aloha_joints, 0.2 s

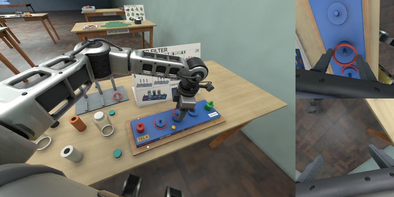R joints 138 90 -119 112 -83 107 -72, 329 -431 228, 1 0 -100, 100 9 1, 110. L joints 89 5 -97 84 -91 83 -1, 426 -46 91, 0 0 -100, -98 -18 0, 58. Torso joints 350. Base. Head 15 46. Camera 118 21 464, 67 18 -72, 26 -97 0
[1.547, 0.094, -1.685, 1.460, -1.584, 1.452, -0.026, 0.52, 2.409, 1.576, -2.083, 1.954, -1.447, 1.866, -1.258, 1.00, 0.350, 0.000, 0.000, 0.000, 0.259, 0.800]

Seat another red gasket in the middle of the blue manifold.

[1.525, 0.091, -1.700, 1.453, -1.603, 1.432, -0.027, 0.50, 2.409, 1.576, -2.083, 1.955, -1.446, 1.867, -1.257, 1.00, 0.350, 0.000, 0.000, 0.000, 0.258, 0.799]
